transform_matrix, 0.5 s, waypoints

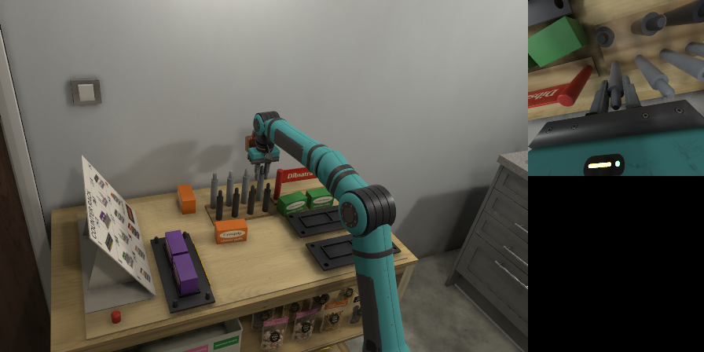R 881 180 130, 0 0 -100, -12 99 0, 24. Camera -411 613 985, 80 -28 -53, -26 -96 10
matrix: -0.992 -0.125 0.000 0.881 -0.125 0.992 0.003 0.180 0.000 0.002 -1.000 0.130; gripper: 0.024

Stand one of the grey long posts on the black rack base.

matrix: -0.992 -0.125 0.000 0.878 -0.125 0.992 0.003 0.183 0.000 0.003 -1.000 0.236; gripper: 0.017
